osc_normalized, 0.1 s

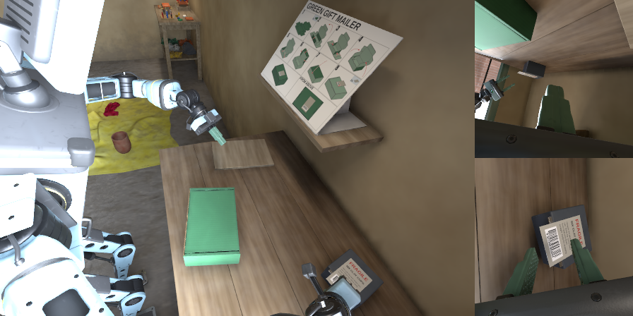R 605 -536 916, 67 25 -70, 72 4 70, 44. L 566 47 976, 33 -77 -54, 92 40 -1, 0. Base. Camera 253 -570 1553, 39 61 -69, 87 -48 6

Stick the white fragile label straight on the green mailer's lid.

[0.000, 0.000, 0.000, 0.000, 0.000, 0.000, 0.20, 0.004, 0.002, 0.000, 0.000, 0.000, 0.000, 1.00, 0.000, 0.000, 0.000]
